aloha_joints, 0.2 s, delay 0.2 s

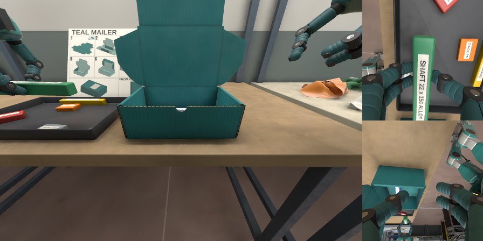R joints 65 82 -25 104 -58 89 28, 443 -244 970, -13 56 -82, -98 -22 0, 40, tips 0 -29 146, 12 28 146, -12 28 147. L joints 92 92 -66 110 -82 85 42, 466 353 906, 1 0 -100, 100 3 1, 20, tips 0 18 145, 12 -19 146, -12 -18 146. Torso joints 408. Base. Head 0 28. Camera 190 0 965, 88 0 -47, 0 -100 0
[1.608, 1.613, -1.158, 1.924, -1.431, 1.479, 0.737, 0.16, 0.000, 0.018, 0.145, 0.012, -0.019, 0.146, -0.012, -0.018, 0.146, 1.135, 1.435, -0.433, 1.822, -1.017, 1.546, 0.494, 0.32, 0.000, -0.029, 0.146, 0.012, 0.028, 0.146, -0.012, 0.028, 0.147, 0.408, 0.000, 0.000, 0.000, 0.000, 0.490]

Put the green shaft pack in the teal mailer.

[1.624, 1.602, -1.147, 1.925, -1.423, 1.502, 0.753, 0.04, 0.000, -0.008, 0.132, 0.012, 0.004, 0.137, -0.012, 0.003, 0.137, 1.135, 1.435, -0.433, 1.822, -1.017, 1.546, 0.493, 0.32, 0.000, -0.030, 0.145, 0.012, 0.028, 0.146, -0.012, 0.029, 0.146, 0.408, 0.000, 0.000, 0.000, -0.001, 0.490]
